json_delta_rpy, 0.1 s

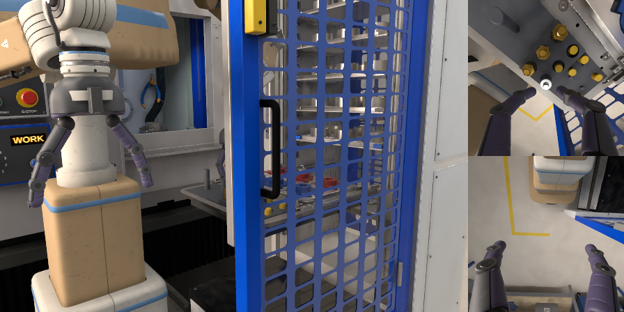R 340 -65 184, 0 0 -100, 0 100 0, 126, tips 0 -74 146, 0 74 147. L 94 358 79, 0 0 -100, 71 71 0, 32, tips 0 25 146, 0 -24 146. Base. Camera 833 -186 304, -80 58 -17, 59 81 -2

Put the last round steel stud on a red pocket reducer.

{"left": {"position": {"x": -0.1, "y": 0.0, "z": -8.0}}}
